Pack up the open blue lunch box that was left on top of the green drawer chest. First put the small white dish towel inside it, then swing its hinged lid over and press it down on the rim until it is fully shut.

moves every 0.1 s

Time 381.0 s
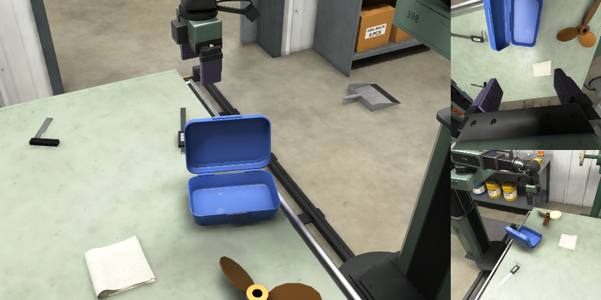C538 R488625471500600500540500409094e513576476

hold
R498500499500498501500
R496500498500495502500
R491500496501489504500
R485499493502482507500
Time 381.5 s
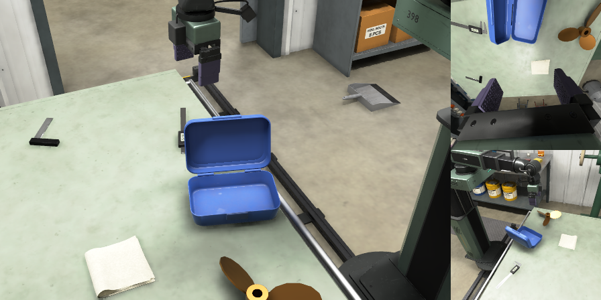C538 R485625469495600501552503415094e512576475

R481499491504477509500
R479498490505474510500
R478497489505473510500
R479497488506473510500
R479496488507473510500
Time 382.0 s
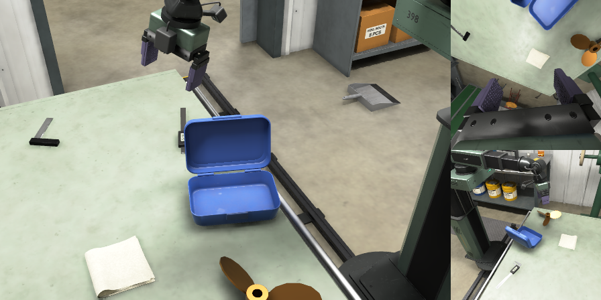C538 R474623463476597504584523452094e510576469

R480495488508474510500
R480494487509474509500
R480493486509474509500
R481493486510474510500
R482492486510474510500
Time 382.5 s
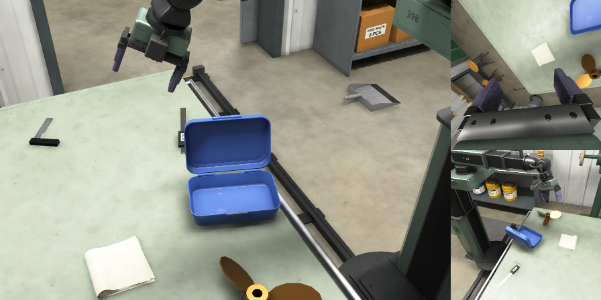C538 R462620456457590504590543504094e507576462

R482492484511475510500
R482492484512476510500
R483491484513476510500
R484490484514476510500
R484489483514477510500
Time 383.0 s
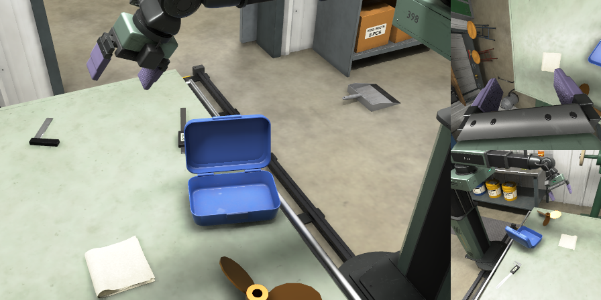C538 R453615447440580501567549555094e505576456

R485489482514477510500
R486489482515478510500
R487488481516478510500
R487488480516478511500
R488488480517479511500
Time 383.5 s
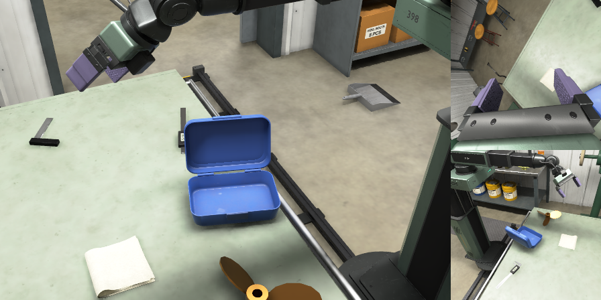C538 R445609436427568496527535590094e504576449

R489488480517480511500
R489487479517480511500
R491487480517482511500
R493488483515484510500
R495491487511488508500
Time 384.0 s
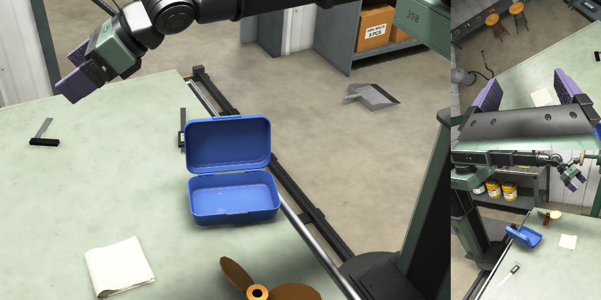C538 R440603426418555488490505599094e502576443

R496494491507493505500
R498497495504496503500
hold
hold
hold
hold
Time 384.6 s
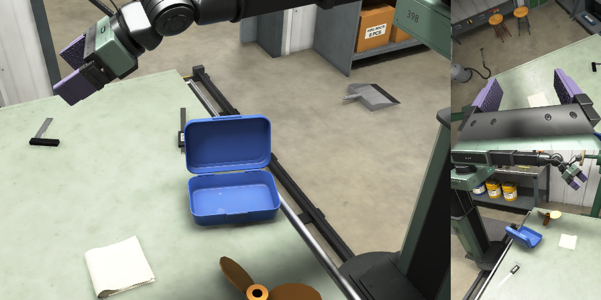C538 R439602424416553487484500599094e502576441

R500501500
R500504500
R500508500e500508500
R500512500e500511500
R500515500e500515500
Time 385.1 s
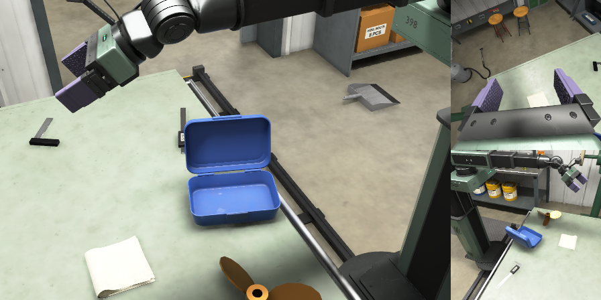C538 R439606424416553487484500599094e502579441

R500518500e500518500
R500522500e500520500
R500525500e499521500
R500528500e498522499
R500526500e499521499
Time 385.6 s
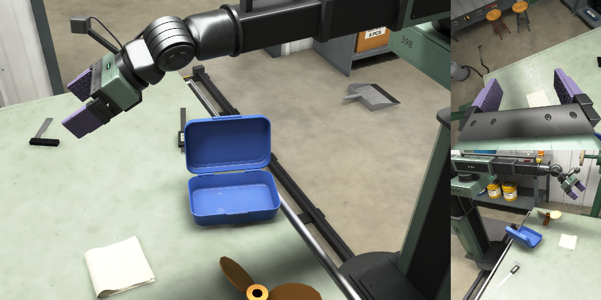C538 R439618424417554487485500599094e502591441

R500525500e499521500
R500526500e499521500
R500525500e499521500
R500524500e500521500
R500526500e499521500
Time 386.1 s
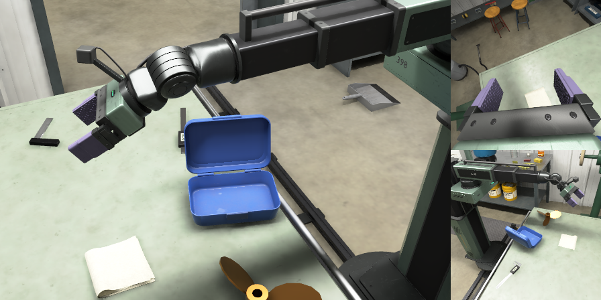C538 R439631424417554487484500599094e502603441

R500526500e499521499
R500526500e500521500
R500524500e500521500
R500524500e500521500
R500525500e500521500
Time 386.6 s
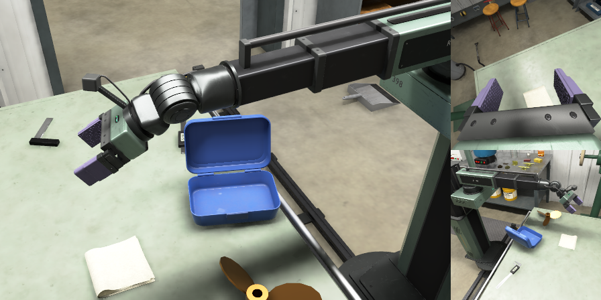C538 R439643424417554487484500599094e502616441

R500525500e500521499
R500525500e500521499
R500525500e500521499
R500525500e500521500
R500525500e500521500
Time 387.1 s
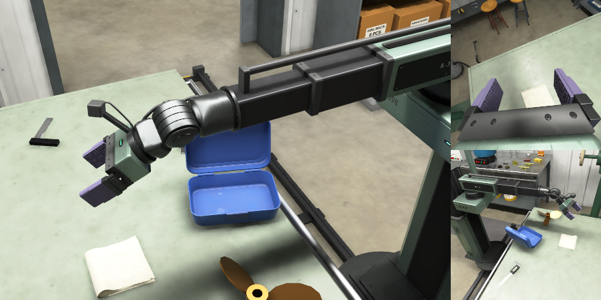C538 R439656424417554487484500599094e502628441

R500526500e499521500
R500525500e500521500
R500525500e500521500
R500525500e500521499
R500525500e500521500
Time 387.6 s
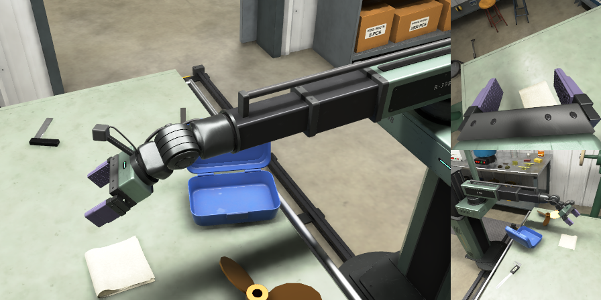C538 R439668424417554487485500599094e502641441

R500525500e500521500
R500524500e500521500
R500525500e500521500
R500524500e500521500
R500522500e501521500
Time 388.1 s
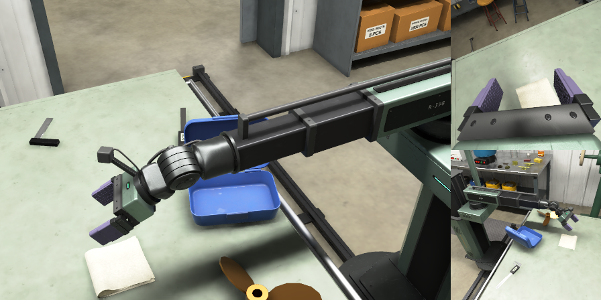C538 R439681424417554487484500599094e502653441

R500518500e502521500
R500514500e501515500
R500509500e500509500
R500504500
hold
hold
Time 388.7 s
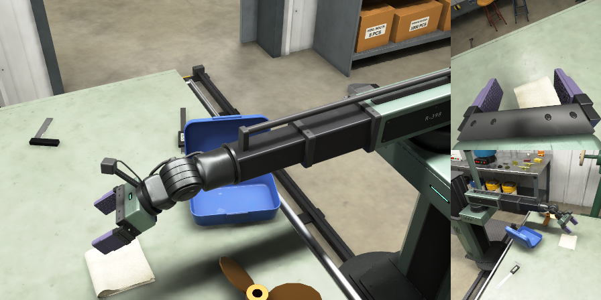C538 R439686424416553487484500599094e502660441

hold
hold
R500505500e500505500
R500512500e500512500
R500519500e500518500
R500525500e499521499
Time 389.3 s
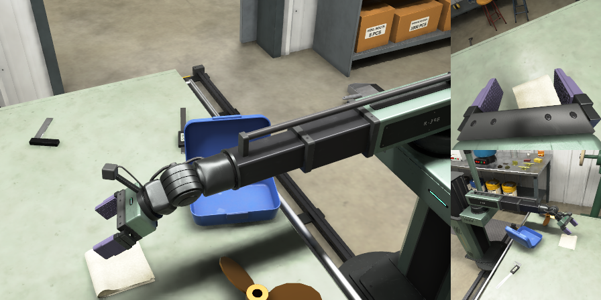C538 R439691424416553487484500599094e502665441

R500529500e498522499
R500527500e499522499
R500525500e500521500
R500524500e500521500
R500523500e501521500
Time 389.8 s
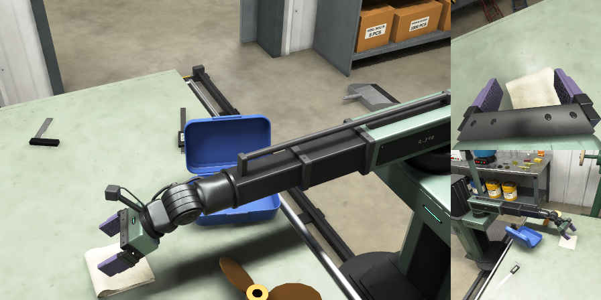C538 R439704424417554487484500599094e502678441

R500518500e502520500
R500509500e502511500
hold
hold
hold
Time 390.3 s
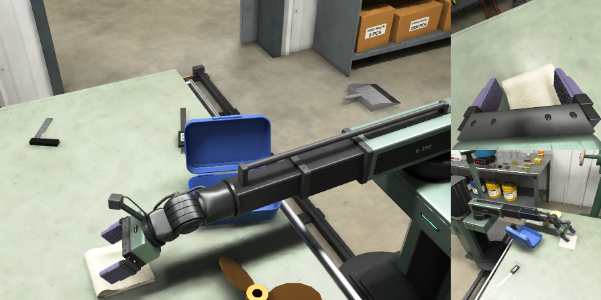C538 R439709424416553487484500599094e502683441

hold
R501503503500500498500
R501507506501500495500
R501511508501500493500
R501513509501500491500
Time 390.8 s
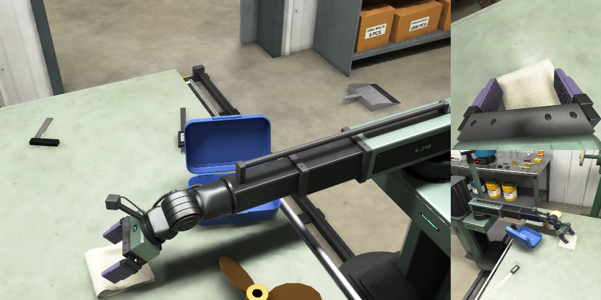C538 R439712427421560487484500599094e501683443

R501513508502500491500
R501511504502500492500
R501509501501500493500
R500507501501500495500
R500505501501500496500
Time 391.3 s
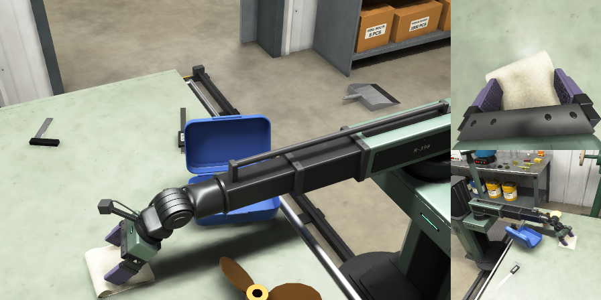C538 R440717429429570489484500599094e497683444

R500503500
R500502500
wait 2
R500502500501500499500
R500503500
R499503500502500499500
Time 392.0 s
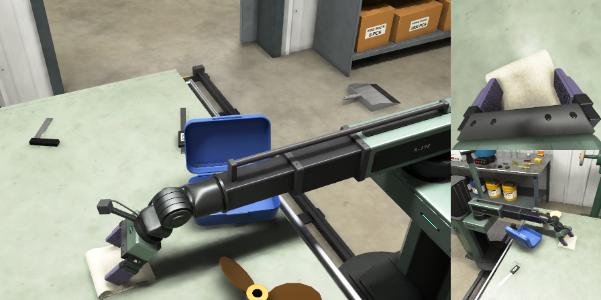C538 R440717429430571488485501599094e497683445

hold
hold
R499503500502500499490
R499502500502500499490
R499502500502501499490
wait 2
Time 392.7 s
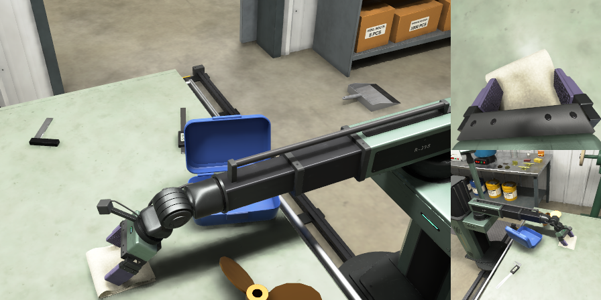C538 R440717429430571489486501599094e497683444

hold
R499502500501501500500
R498502500502501500490
R498502500502500500490
R498502500501500500490
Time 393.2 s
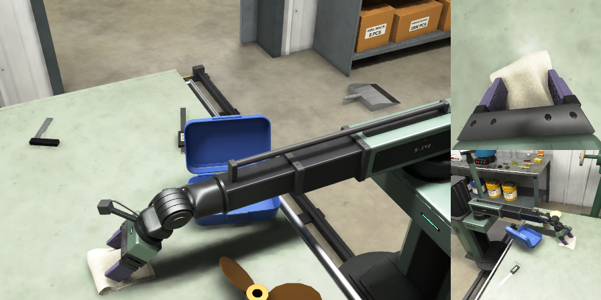C538 R440717429430571489486501599075e497683444

R498502500502501500490
R498502500502501500490
R498502500502501500490
R498502501502501500490
R498502500502500500490
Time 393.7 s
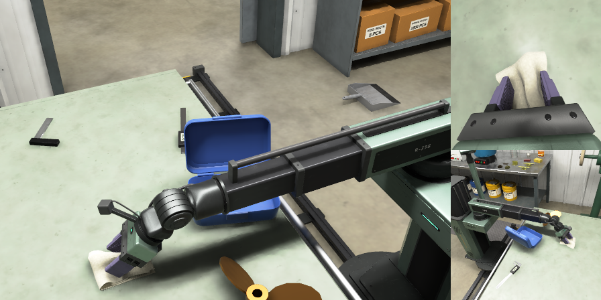C538 R440717429430571490488501599049e497683443

R497502501502500500490
R497502501502501500490
R498502501502501500490
R498502501502501500490
R498502501501501500490
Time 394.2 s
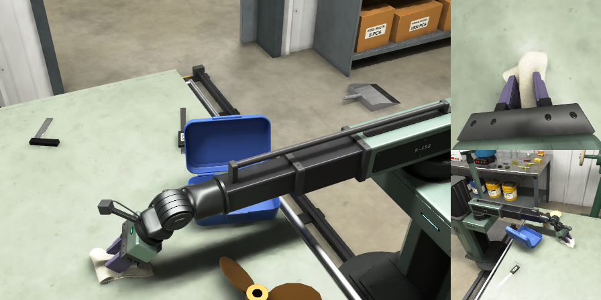C538 R440717429430571491489501599027e497683443

R497502501501500500490
R497502501502500500490
R498502500502501500490
R498502500501500500492
R498502500501500500494
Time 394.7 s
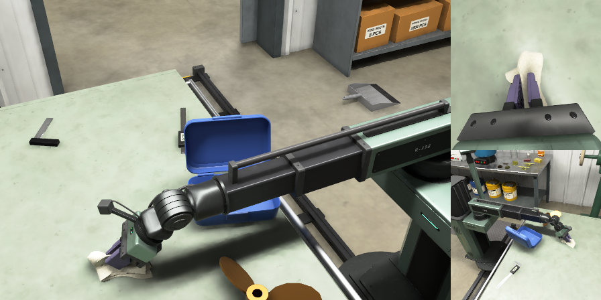C538 R440717429430571492489500599010e497683443

R498502500501500500495
hold
R498498499e499496499
R498491499e499489499
R499482500e500483500
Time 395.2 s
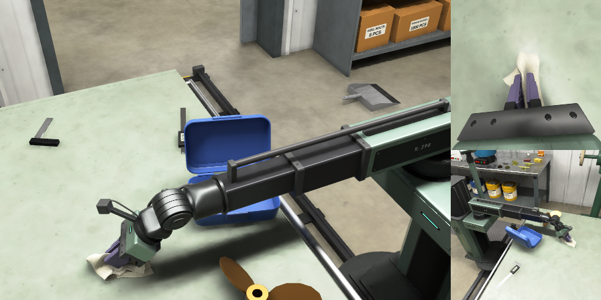C538 R440716429430571492489500599007e497681443

R500475500e501478500
R500471500e503478500
R500472500500500499500e502478501
R500475500e501479500
R500475500e500479500
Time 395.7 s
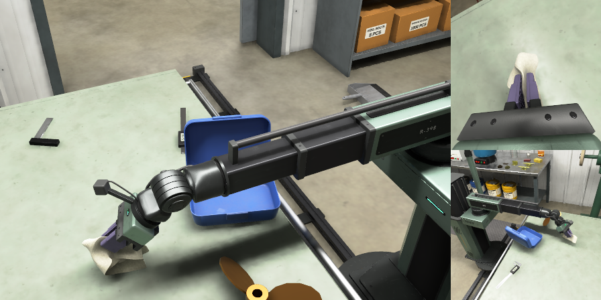C538 R440702429429570492489500599007e497668443

R500474500e501479500
R500474500e501479500
R500474500e501479500
R500476500e500479500
R500480500e498479500
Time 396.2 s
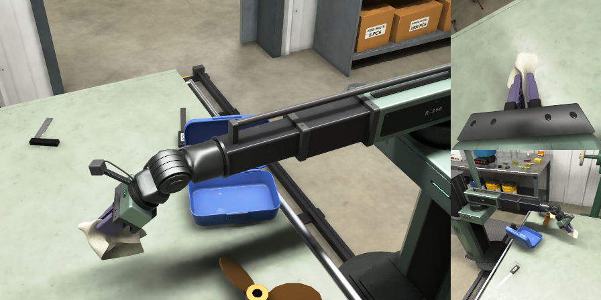C538 R440690429429570492489500599007e497656443

R500488500e498486500
hold
hold
hold
hold
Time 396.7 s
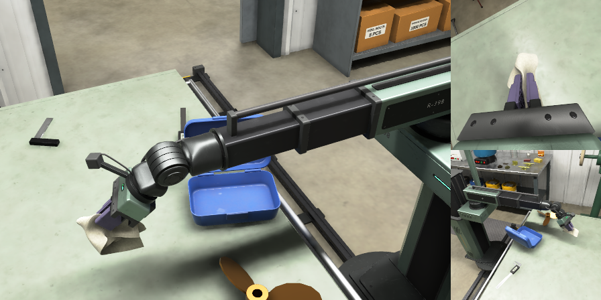C538 R440687429430571492489500599007e497652443

R507500506500501500500
R515499513
R527499521500501501500
R536500528500502501500
R541500532500503500500
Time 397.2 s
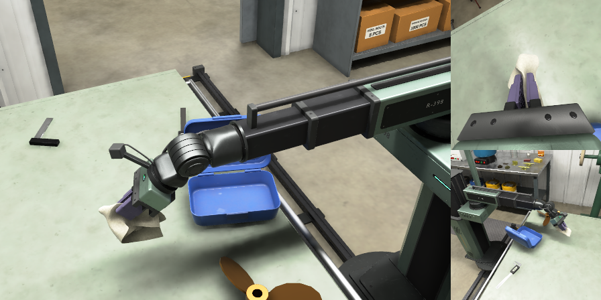C538 R451687438429570494491500600007e508652451

R541500533500503499500
R541501533501503498500
R542503533501503498500
R542504533500503497500
R542505533500502496500
